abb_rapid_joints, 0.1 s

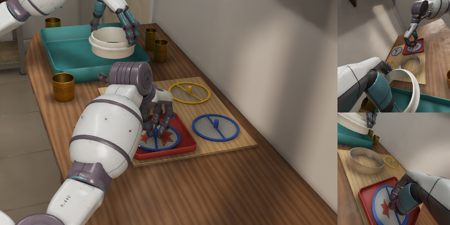R joints 110 38 -54 95 -120 77 -158, 899 -124 842, 5 2 -100, 90 43 5, 3, tips 23 44 153, 30 65 154, 5 69 155. L joints 115 35 -34 71 80 -95 -29, 919 271 958, 2 -2 -100, -56 83 -3, 119, tips 22 19 149, 30 -136 149, 6 -135 154. Torso joints 197. Camera 399 -1142 1610, 40 75 -53, 90 -43 7
T_ROB_R: MoveAbsJ [110.3,37.6,-53.5,94.8,-120.5,77.1,-158.1], vmax, fine, tool0;
T_ROB_R: g_MoveTo 2.8;
T_ROB_R: Set_thumb [22.6,44.0,153.2];
T_ROB_R: Set_index [30.4,64.9,153.5];
T_ROB_R: Set_middle [5.2,69.5,155.0];
T_ROB_L: MoveAbsJ [115.3,35.3,-34.4,71.5,80.0,-94.5,-29.2], vmax, fine, tool0;
T_ROB_L: g_MoveTo 119.0;
T_ROB_L: Set_thumb [21.7,19.1,149.0];
T_ROB_L: Set_index [30.3,-136.3,149.3];
T_ROB_L: Set_middle [5.8,-134.9,153.9];
Set_torso [196.9];

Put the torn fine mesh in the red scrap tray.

T_ROB_R: MoveAbsJ [110.6,37.6,-53.5,94.9,-120.7,77.5,-157.5], vmax, fine, tool0;
T_ROB_R: g_MoveTo 5.1;
T_ROB_R: Set_thumb [22.6,43.0,153.2];
T_ROB_R: Set_index [30.4,66.5,153.7];
T_ROB_R: Set_middle [5.2,70.5,155.0];
T_ROB_L: Set_thumb [18.9,-2.9,152.3];
T_ROB_L: Set_index [28.6,-110.3,154.9];
T_ROB_L: Set_middle [7.0,-110.9,156.5];
